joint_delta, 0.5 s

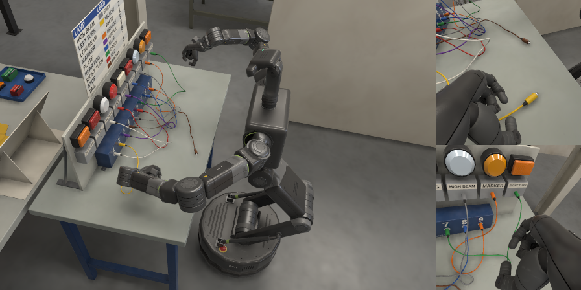R joints 132 73 -101 121 -103 86 -88, 448 -321 279, 21 27 -94, 78 -63 0, 11, tips 18 29 106, 18 66 107, 7 44 74, -10 40 66, -21 39 60. L joints 106 57 -122 82 -34 77 115, 404 288 61, -44 -7 -89, -15 99 0, 12, tips 17 -28 106, 18 -66 107, 7 -44 74, -10 -40 66, -22 -39 60. Torso joints 279. Base. Camera 64 1138 1299, 8 -68 -73, -98 -20 8

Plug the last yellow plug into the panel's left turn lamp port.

R499500499500499499500501t500500500i500500500m500501499r500500500l500500500 L497587481628472299654501t500501500i500499500m500500500r500500500l500500500 T501 B500500500
